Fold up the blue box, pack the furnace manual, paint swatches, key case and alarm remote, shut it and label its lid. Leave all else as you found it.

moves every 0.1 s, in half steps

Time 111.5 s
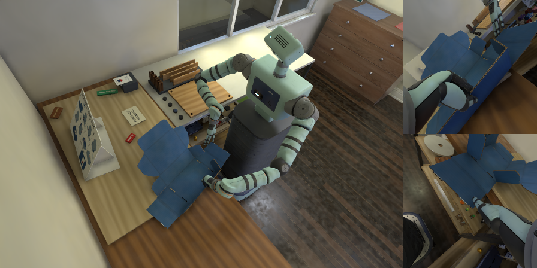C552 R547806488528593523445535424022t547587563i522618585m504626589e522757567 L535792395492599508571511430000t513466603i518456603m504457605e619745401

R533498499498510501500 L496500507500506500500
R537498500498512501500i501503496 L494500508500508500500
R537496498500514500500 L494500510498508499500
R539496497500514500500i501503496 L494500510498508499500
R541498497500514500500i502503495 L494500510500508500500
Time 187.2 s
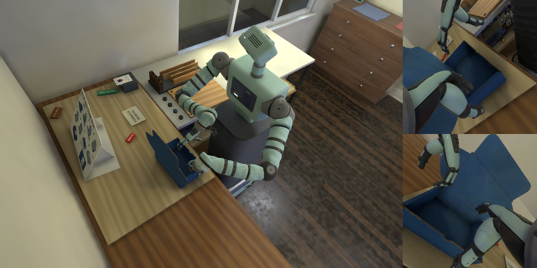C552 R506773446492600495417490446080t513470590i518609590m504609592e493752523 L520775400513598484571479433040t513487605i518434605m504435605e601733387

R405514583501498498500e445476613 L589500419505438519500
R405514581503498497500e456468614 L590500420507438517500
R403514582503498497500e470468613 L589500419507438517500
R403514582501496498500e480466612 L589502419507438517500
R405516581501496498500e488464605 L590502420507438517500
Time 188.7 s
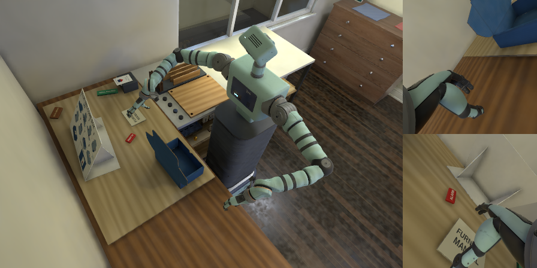C552 R424787512500600500421500438080t513470590i518608591m504609592e484728586 L562777361491600497595509529040t513487605i518434605m504435605e657721390

R432508559 L501498502
R472502527502498501500
hold
hold
hold
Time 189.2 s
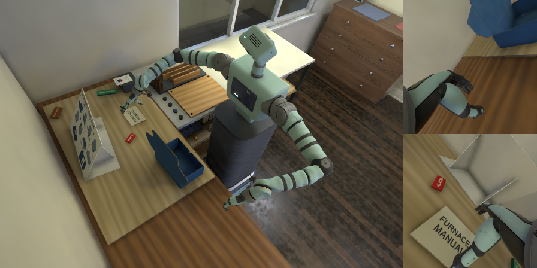C552 R415789520500600500422500438080t513470590i518608591m504609592e484728585 L562777361491600497595509529040t513487605i518434605m504435605e657721390

R502498499
hold
L502498499
hold
hold
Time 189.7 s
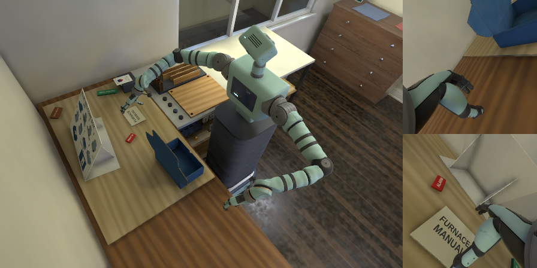C552 R415789519500600501422500438080t513470590i518608591m504609592e484728585 L562777361491600497595509529040t513487605i518434605m504435605e657721390

R502502501
R498524501
R496550499
R496560501
R499558502
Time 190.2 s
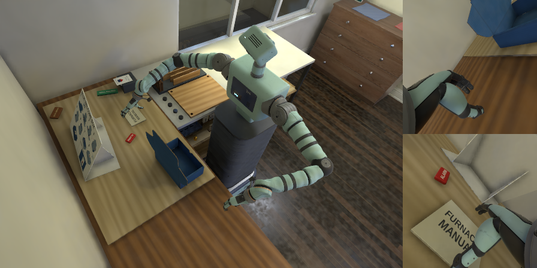C552 R414799519500600500422501438080t513470590i518608591m504609592e484733581 L562777361491600497595509529040t513487605i518434605m504435605e657721390

R500542500
R502522499
R502508501
hold
hold
Rt500502502i500498502m500497502
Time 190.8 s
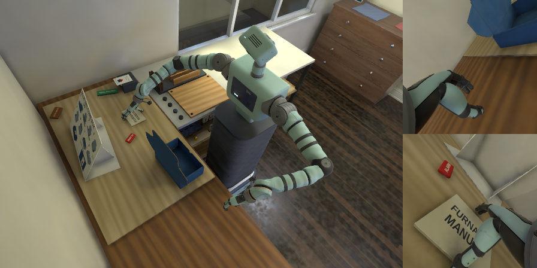C552 R414806519500600501422500438080t513470590i518608591m504609592e484737579 L562777361491600497595509529040t513487605i518434605m504435605e657721390

Rt500504504i500496504m500495504
Ri500496504m500495504
Rt500503503i500495504m500495504
Rt500502501i500495503m500496503
Rt500502501
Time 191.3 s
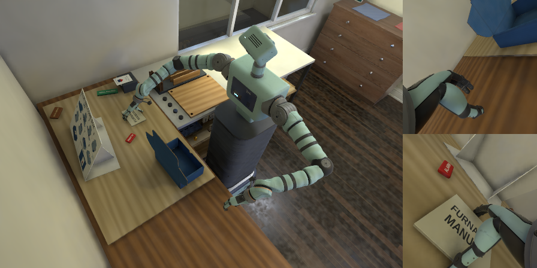C552 R414805519500600501422500438080t513475595i518602596m504602598e484737579 L562777361491600497595509529040t513487605i518434605m504435605e657721390

Rt500503501
Rt500501500
Rt500503502i500496502m500497501
Rt500508504i500493503m500495501
Rt500511506i500491504m500494502
Rt500510504i500493503m500494502
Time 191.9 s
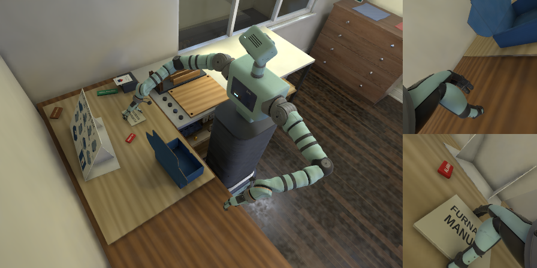C552 R414805519500600500422500438080t513481598i518596599m504598599e484737579 L562777361491600497595509529040t513487605i518434605m504435605e657721390

Rt500509504i500493503m500495502
Rt500509503i500492503m500495502
Rt501509503i499490504m500494503
hold
Rt501510504i499489505m500494503
Rt500510504m500493503
hold
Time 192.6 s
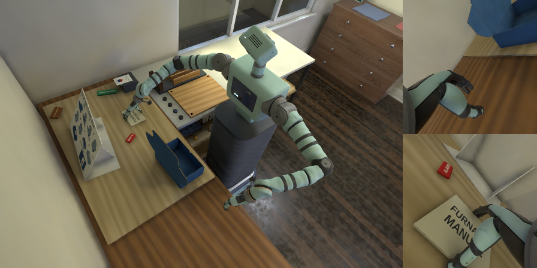C552 R414805519499600500422499438080t513482599i517596601m503597601e484737579 L562777361491600497595509529040t513487605i518434605m504435605e657721390

Rt500513504i500487504
hold
R503500503
R503492503
R503476503
R502440501
R504410499
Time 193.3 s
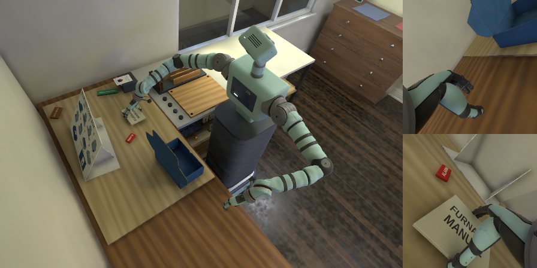C552 R414801519500600500422500438080t513483599i518596600m504596602e484734582 L562777361491600497595509529040t513487605i518434605m504435605e657721390

R513404488
R526414474
R545446452
R562474433
R568488425e490500478
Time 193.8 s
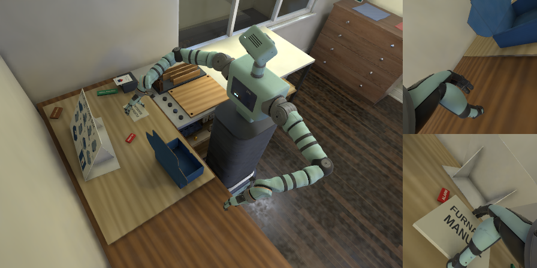C552 R423782509500600501422500438080t513483599i518595600m504596602e483726584 L562777361491600497595509529040t513487605i518434605m504435605e657721390

R570490424t499513504i499487504e490508472
R570492426499498498500e491518467
R570492426e489522462
R570492424e489522455
R570492426
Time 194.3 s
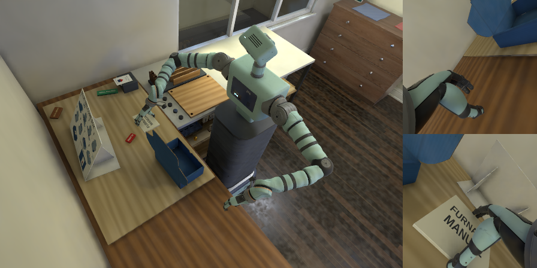C552 R442781488500600501422501437080t513482599i518595601m503596602e480730574 L562777361491600497595509529040t513487605i518434605m504435605e657721390

R570492426500498500500
R570494426
R570494426498498499500
R569492426
R569492426500498500500
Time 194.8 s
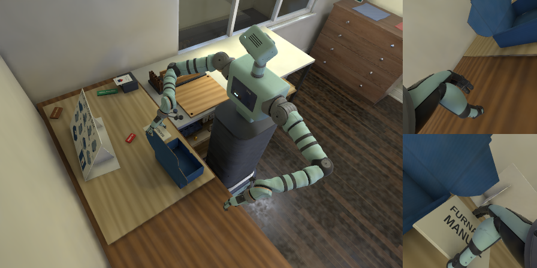C552 R462780467501600500423500437080t512482599i518595601m503596602e479737557 L562777361491600497595509529040t513487605i518434605m504435605e657721390

R569492426
R569492426
R569492426
R571492428t500514504i499486504m501496501
R569494428500498500500
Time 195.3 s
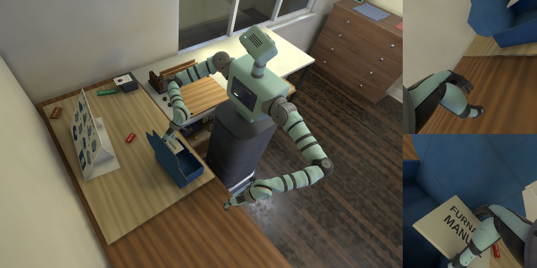C552 R481779445500600501423501436080t512482599i518595601m504596602e482741534 L562777361491600497595509529040t513487605i518434605m504435605e657721390

R569498428e528502415
R564508432498498501500e532504422
R545540452e533518449
R526574476e531530477
R511592495e526536495
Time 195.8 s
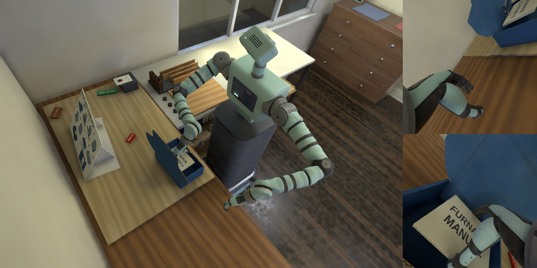C552 R495788430500600501424501435080t513482599i518595601m504596602e491745517 L562777361491600497595509529040t513487605i518434605m504435605e657721390

R501592504
R499562504
R499530504
R499516504
R499510504
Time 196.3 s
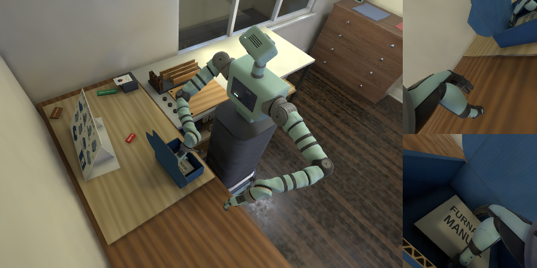C552 R496803429500600501424500435080t513482599i518595601m504596602e495751517 L562777361491600497595509529040t513487605i518434605m504435605e657721390

R499504504
R499502504
Ri500485505m499496501
hold
R501496502500500500500
hold
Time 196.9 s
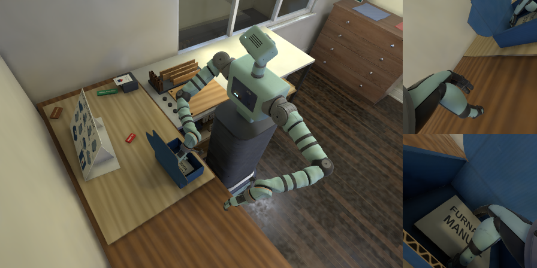C552 R496804429499600500424499435080t513483599i518596601m504596601e495751518 L562777361491600497595509529040t513487605i518434605m504435605e657721390

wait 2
R499498502t500512504i499487504m500497501
Rt500505502i500495502m500499500
Rt500499500i500501500m500501500
Rt500499499i500501499m500501499
Rt499498499i500501499m500502499
Rt500498498i500502498m500502498
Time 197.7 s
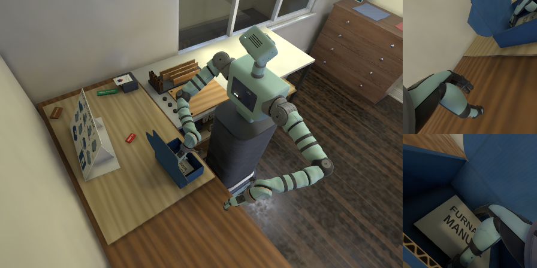C552 R495804429499600500424499435080t513481599i518597600m503597601e495751518 L562777361491600497595509529040t513487605i518434605m504435605e657721390

Rt500496497i500504497m500504497
Rt500497497
Rt500498499i500503498
hold
R501494504m500501500
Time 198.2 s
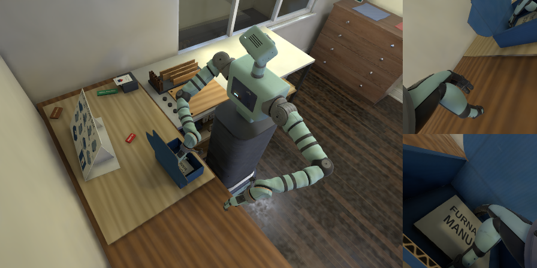C552 R495804429499600500424499435080t513477596i518602596m503601598e495751517 L562777361491600497595509529040t513487605i518434605m504435605e657721390

R501468504501500498500
R501434504
R501414504
R501408504e481466493
R501408502e482460488
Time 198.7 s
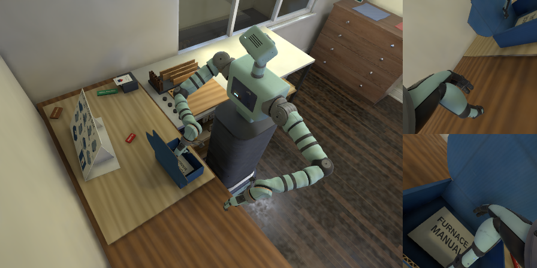C552 R495785430500600500424500435080t513477596i518602596m503602598e491745517 L562777361491600497595509529040t513487605i518434605m504435605e657721390

R501410502e486462487
R501440502e491476490
R501476502
hold
hold
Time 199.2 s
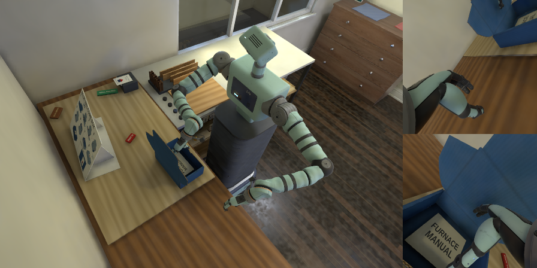C552 R496775430500600501424501435080t513477596i518602596m503602598e489740516 L562777361491600497595509529040t513487605i518434605m504435605e657721390

R464490541497508503500t500502500i500498501m500498501 L493496496
R427482579493516506500t500508504i500492505m500492505 L482496488499500502500
R414480593491520505500t500512507i500488508m500487507 L478496490
R412480592491520505500i500489507m500488506 L478494490499500502500
R414486591491520507500t500507504i500487505m500488503 L480496487499500504500
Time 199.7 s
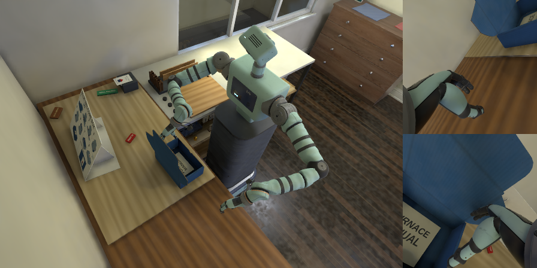C552 R475771450496600493415493448080t513488603i518591604m503590605e481740535 L557777357489599497595511529040t513487605i518434605m504435605e653724389

R414492591493520506500t500507502i500487502m500489501e481486593 L482498487
R414502591493518506500t500511502i500488501m500488500e489484593 L482496487499500502500
R415510589493518506500t500510501i500493499m500495500e498490590 L480496487497500503500
R416514591493520506500t500506500i500498499m500495500e505490584 L480496487
R416516591491520507500t500504500i500499500e508490579 L480496487499498504500
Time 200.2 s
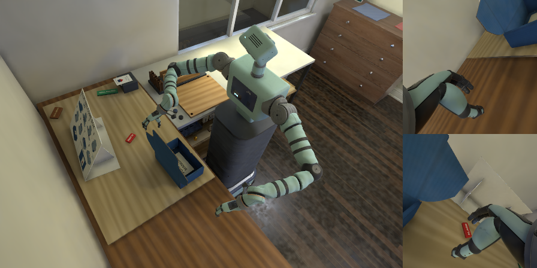C552 R451773474489599488408485465064t513500604i518576605m503577605e479737561 L551777353487599496595514529040t513487605i518434605m504435605e647729388

R415516589491518507500t500501500i500498500m500499500e510488572 L480496487499498504500
R415518589493518506500t500507501i500495500m500497500e512488563 L480496487
R415516589491520507500t500502500i500499500m500499500e513486554 L482496487499500502500
R417516588491520507500t500508500i500496500m500497500 L482498487497500503500
R417518588491518507500t500499499i500503500m500501500 L480496487497500505500
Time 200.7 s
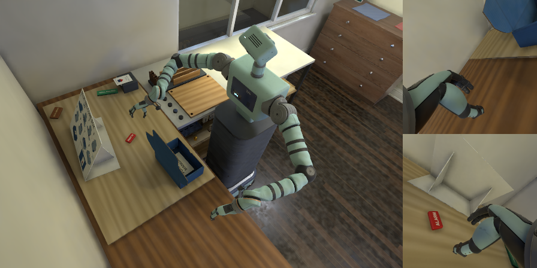C552 R426778498481597483404478483055t513506605i518572605m503574605e483733579 L545777349484599495594517529040t513487605i518434605m504435605e642732387

R417524588493518506500 L481496485
R418530586493518506500i500503500 L481496485499500502500
R420538583491518507500e507510509 L480498487499500502500
R421546581492518509500e506516498 L480498487499500502500
R423548580494518508500 L481496485499500502500
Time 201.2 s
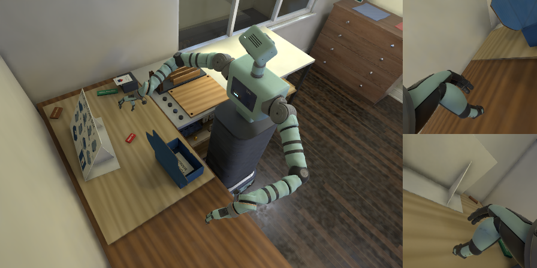C552 R403789521472594480404472501060t513503604i518575605m503576605e485734584 L539777344482598495594519528040t513487605i518434605m504435605e635735386

R425550580493518506500 L481496485499500504500
R430546574493518506500 L484498488499498504500
R459528545 L490496493
R489508513499504502500 L499496498498500501500
hold
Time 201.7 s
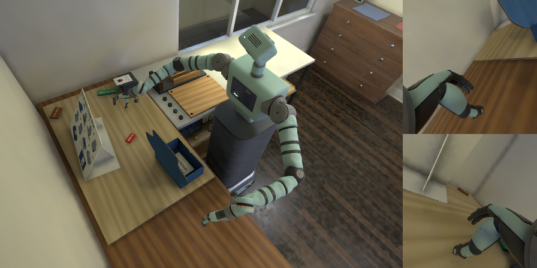C552 R390798533468592479405470512060t513503604i518575605m503576605e485739579 L536777342480598494594521529040t513487605i518434605m504435605e631736386

hold
L502498501
hold
R501496498
R501496498
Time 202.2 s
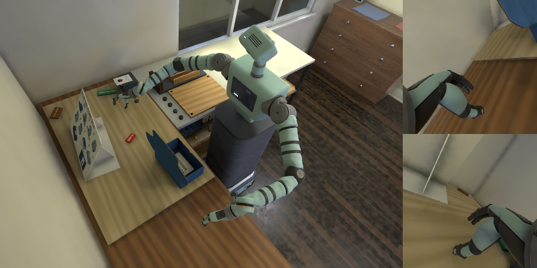C552 R390797533468592479405470512060t513503604i518575605m503576605e485740579 L536777342480598494593521529040t513487605i518434605m504435605e631736386

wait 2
Ri500501500
Rt513507502i500508499m500503501
Rt537528496i502521494m500514500
Rt547549482i503535484m500533495
Rt532563466i504536478m500541487
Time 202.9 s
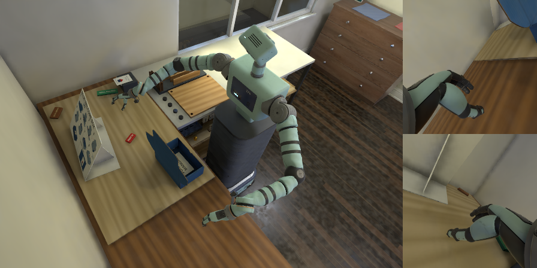C552 R390797533468592479406470512056t548525602i519596600m503591606e485740578 L536777342480598494593521529040t513487605i518434605m504435605e631736386

Rt501561462i503522484m500533485
Rt488540473i502510491m500517488
Ri501504496m500509492
Rt491507497m500507494
Rt494503499
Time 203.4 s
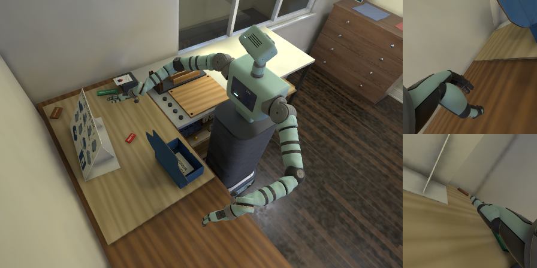C552 R390797533468592479406470512026t550585563i523620582m503627588e485740578 L536777342480598494593521529040t513487605i518434605m504435605e631736386

R502496499i500501498e488482495
Re482466495
Rm500500499e481462493
Ri500501499e482464488
Ri500502498m501500500e484466486
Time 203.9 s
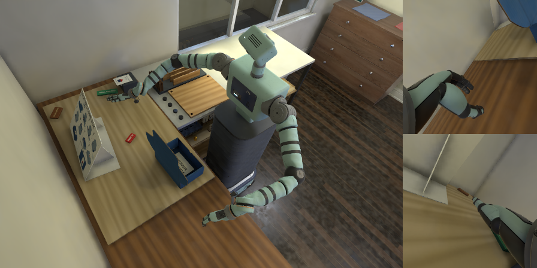C552 R390797532467592479406469512024t546587563i522620583m503629586e482732578 L536777342480598494593521528040t513487605i518434605m504435605e631736386

Ri500501498e485468483
Ri500502498e487474485
R502496501i500500499
Ri500499500
Ri500499501
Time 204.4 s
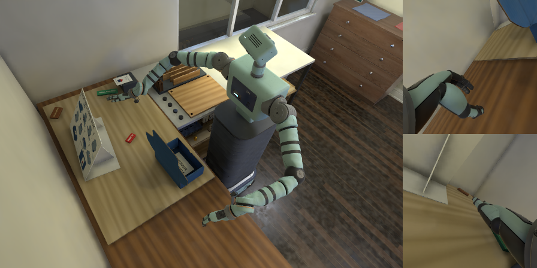C552 R390797533468592479406469512025t546587563i523620581m504629586e479726576 L536777342480598494593521529040t513487605i518434605m504435605e631736386

hold
hold
B504500500
B515499500
B528497500
B540496500
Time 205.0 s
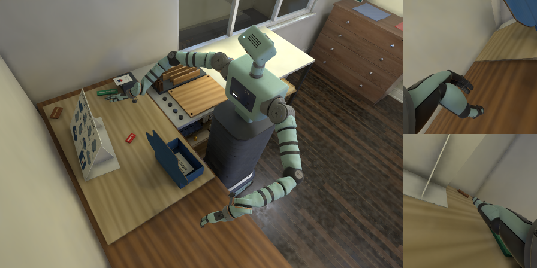C552 R386796530467592479406469512025t546587563i523620581m504629586e474727572 L532776339479598493593522528040t513487605i518434605m504435605e625736382

B548496499
B549496499
B543496500
B533497500
B520498500
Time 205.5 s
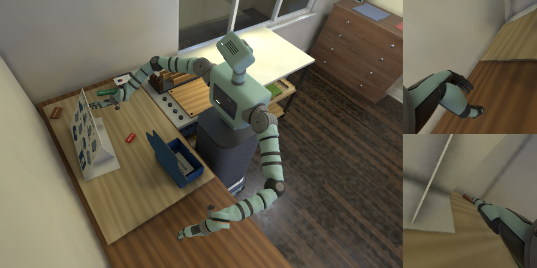C552 R363798516468593480405470512025t546587563i523620581m504629586e454726560 L509778325480598494594521528040t513487605i518434605m504435605e605736370

hold
hold
hold
hold
hold
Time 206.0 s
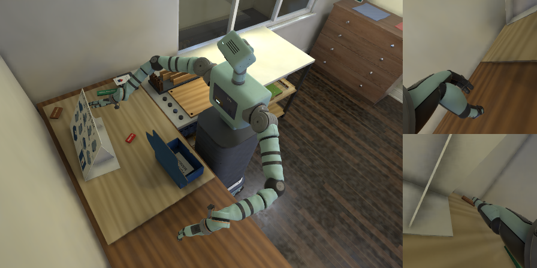C552 R364797516467592479406469512025t546587563i523620581m504629586e452726559 L509776325480598494593521528040t513487605i518434605m504435605e603736369

hold
hold
hold
hold
hold
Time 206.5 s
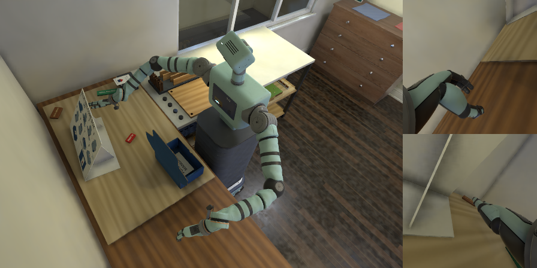C552 R363797516467592479406469512025t546587563i523620581m504629586e452726559 L509777325480598494594521528040t513487605i518434605m504435605e603736369

hold
R500496500 L500496500
Re498502501 Le497504497
hold
Re495504505 Le500508494
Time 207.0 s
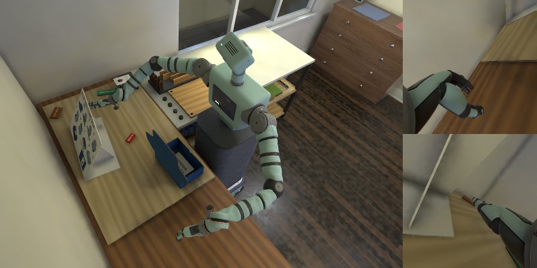C552 R363797516468592479406469512025t546587563i523620581m504629586e452727559 L509777325480598494594521528040t513487605i518434605m504435605e604737368

Re496504507 L502494501e500510494
R502496499e496506507 Le500514494
Re496504509 Le502510491
Re494506510 L502494501e502512491
Re494508510 Le501514489
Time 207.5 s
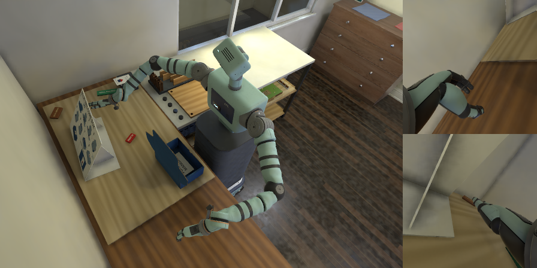C552 R363797516467592479406469512025t546587563i523620581m504629586e451728562 L509777325480598494594521529040t513487605i518434605m504435605e605739366

R502494501e495508512 Le501514489
Re495510512 Le501518489
Re496510509 L501494502e501518489
Re496510509 Le501516487
R502492501e496512509 Le501518487
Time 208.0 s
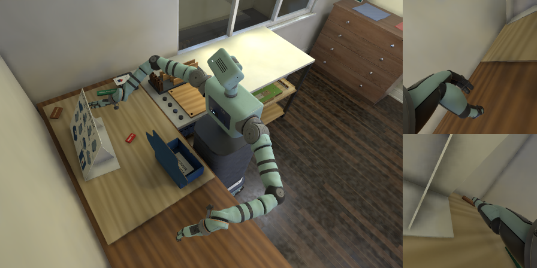C552 R363797516467592479406469512025t546587563i523620581m504629586e450730566 L509776325480598493593521528040t513487605i518434605m504435605e606743363

R502494501e498514509 Le501520487
Re498514509 L502494501e499518488
Re500516506 Le499518490
Re500516506 Le497518490
Re499518504 Le497518490
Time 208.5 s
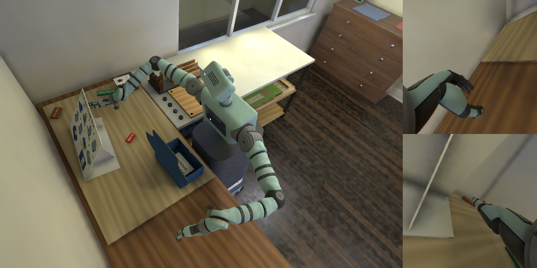C552 R363797516467592479406469512025t546587563i523620582m504629586e450734569 L509776325480598493594521528040t513487605i518434605m504435605e607748360

Re501520504 Le497518490
Re501522504 Le495520491
Re503522503 Le496518493
Re502522501 Le496518493
Re502524501 Le494520493
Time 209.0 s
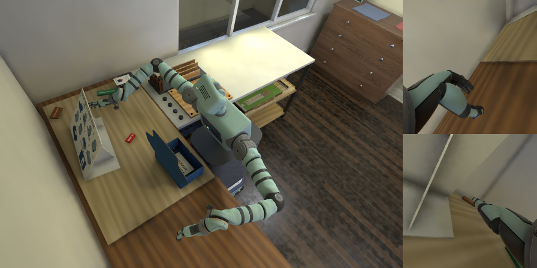C552 R363797516467592479406469512025t546587563i523620581m504629586e452739571 L509776325480598493593521528040t513487605i518434605m504435605e607752359

Re502524499 Le495516495
Re504524499 L504498501e495514497
Re503528497 Le493516498
Re503530497 Le494512500
R500498500e503530497 Le493508504
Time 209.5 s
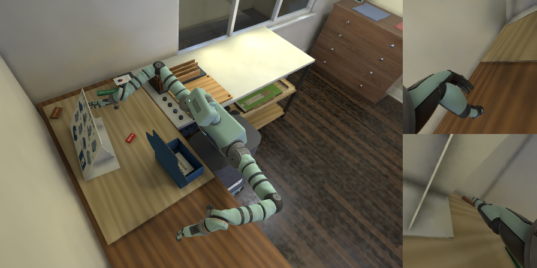C552 R363797516467592479406469512025t546587563i523620582m504629586e454745571 L509776325480598494594521528040t513487605i518434605m504435605e607754359

Re503528495 L503498503e492522500
Re503524495 Le490538493
R502498501e501522496 L507500502e491540490
Re499520496 Le491530492
L505502503e492522494
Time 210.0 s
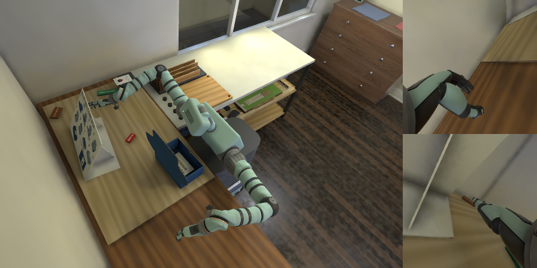C552 R363797516467592479406469512025t546587563i523620582m504629586e456750571 L509776325480598494593521529040t513487605i518434605m504435605e604763357

R500500500 Le493514496
hold
L502502501e496502499
R502500501
hold
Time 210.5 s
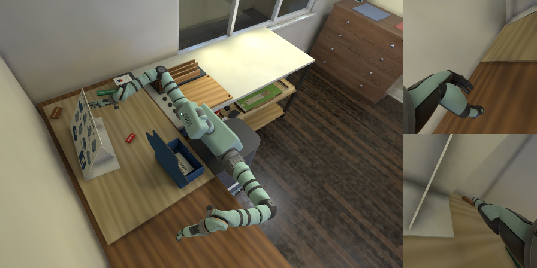C552 R363797516467592479406469512025t546587563i523620582m504629586e457752570 L509777325480598494593521529040t513487605i518434605m504435605e603767356

hold
hold
R470510496501502502500
R440518492
R426524490501502502500
